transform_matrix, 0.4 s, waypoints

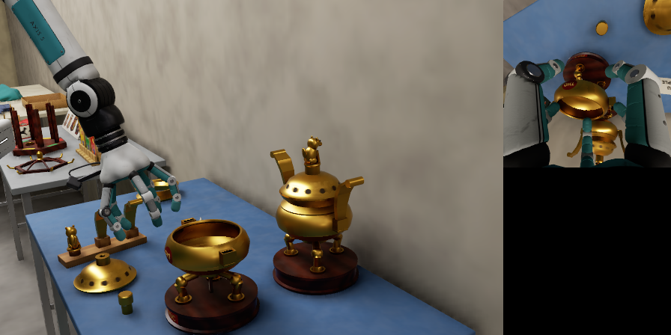R 522 -152 206, 32 -11 -94, 70 69 16, 104, tips 0 -66 147, 54 -17 147, 33 46 147, -33 45 147, -56 -18 147. Base. Camera 674 -1169 587, 5 96 -28, 100 -7 -6
matrix: -0.634 0.702 0.324 0.522 0.713 0.693 -0.106 -0.152 -0.300 0.164 -0.940 0.206; gripper: 0.104; thumb: 0.000 -0.066 0.147; index: 0.054 -0.017 0.147; middle: 0.033 0.046 0.147; ring: -0.033 0.045 0.147; little: -0.056 -0.018 0.147
base: 0.000 0.000 0.000

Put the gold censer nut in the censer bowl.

matrix: -0.800 0.550 0.240 0.476 0.548 0.833 -0.081 -0.146 -0.244 0.067 -0.968 0.179; gripper: 0.071; thumb: 0.000 -0.051 0.147; index: 0.037 -0.012 0.147; middle: 0.022 0.030 0.147; ring: -0.022 0.030 0.147; little: -0.039 -0.012 0.147
